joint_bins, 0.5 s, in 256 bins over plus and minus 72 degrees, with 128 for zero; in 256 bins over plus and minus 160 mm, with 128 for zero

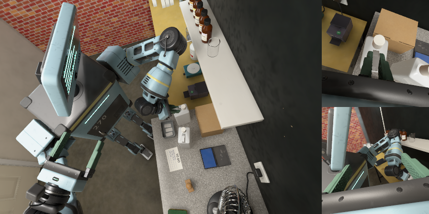R joints 92 28 -22 101 -43 77 -18, 344 -90 565, -37 92 -9, 93 37 -5, 110. L joints -50 146 61 135 -107 102 149, 392 243 184, 41 53 -74, 78 -62 0, 13. Torso joints 484. Camera 663 22 954, -41 22 -89, 79 58 -22

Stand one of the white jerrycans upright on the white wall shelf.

128 128 128 128 128 128 128 255 133 127 131 129 134 129 124 0 128
